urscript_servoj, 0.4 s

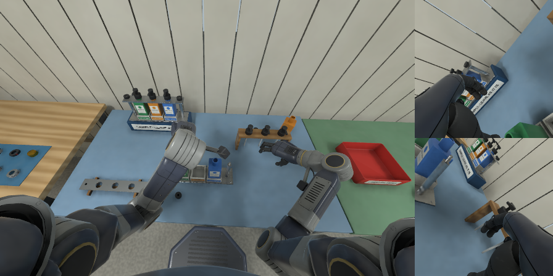R joints -6 10 44 104 47 -95 -81, 450 -252 92, 33 11 -94, 58 76 29, 71, tips 15 4 124, 24 90 125, 7 90 125, -10 40 66, -21 39 59. L joints -6 26 -36 124 -29 -115 17, 418 103 217, 15 30 -94, -99 3 -15, 71, tips 15 -4 124, 24 -89 125, 6 -89 125, -10 -40 66, -22 -39 60. Torso joints 608. Base. Camera 107 3 662, 60 3 -80, 5 -100 0
servoj([-0.1020, 0.1789, 0.7594, 1.8100, 0.8197, -1.6600, -1.4182]) # right
rq_move(66) # right
set_thumb([0.015, 0.004, 0.124]) # right
set_index([0.024, 0.090, 0.125]) # right
set_middle([0.007, 0.090, 0.125]) # right
set_ring([-0.010, 0.040, 0.066]) # right
set_little([-0.021, 0.039, 0.059]) # right
servoj([-0.1134, 0.4480, -0.6327, 2.1641, -0.5081, -2.0135, 0.2984]) # left
rq_move(68) # left
set_thumb([0.015, -0.004, 0.124]) # left
set_index([0.024, -0.089, 0.125]) # left
set_middle([0.006, -0.089, 0.125]) # left
set_ring([-0.010, -0.040, 0.066]) # left
set_little([-0.022, -0.039, 0.060]) # left
set_torso([0.608])
set_base([0.000, 0.000, 0.0000])

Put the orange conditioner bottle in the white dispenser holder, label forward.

servoj([-0.0178, 0.3901, 0.7155, 1.8839, 0.7346, -1.8993, -1.3149]) # right
rq_move(1) # right
set_thumb([0.015, -0.009, 0.123]) # right
set_index([0.024, 0.103, 0.125]) # right
set_middle([0.007, 0.104, 0.125]) # right
servoj([0.1584, 0.3913, -0.4515, 2.3320, -0.1409, -1.8829, -0.0734]) # left
rq_move(67) # left
set_middle([0.006, -0.090, 0.125]) # left
set_ring([-0.010, -0.040, 0.065]) # left
set_little([-0.021, -0.039, 0.059]) # left
